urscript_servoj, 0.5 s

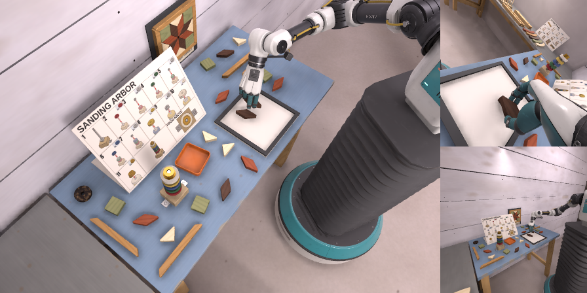R joints -6 55 109 78 -65 -42, 387 -361 75, 0 -1 -100, 60 80 0, 32, tips 15 24 124, 24 70 125, 7 71 125, -10 41 60, -21 40 54. Torso joints 390. Base. Camera 810 260 1051, -21 -43 -88, -92 38 3
servoj([-0.1064, 0.9676, 1.9094, 1.3656, -1.1416, -0.7296])
rq_move(171)
set_thumb([0.015, 0.024, 0.124])
set_index([0.024, 0.070, 0.125])
set_middle([0.007, 0.071, 0.125])
set_ring([-0.010, 0.041, 0.060])
set_little([-0.021, 0.040, 0.054])
set_torso([0.390])
set_base([0.000, 0.000, 0.0000])

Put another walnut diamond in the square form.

servoj([-0.1259, 0.8435, 2.0413, 1.3596, -1.3428, -0.9248])
rq_move(210)
set_thumb([0.016, 0.029, 0.123])
set_index([0.024, 0.067, 0.125])
set_middle([0.007, 0.069, 0.124])
set_ring([-0.010, 0.041, 0.059])
set_base([0.000, 0.000, -0.0001])
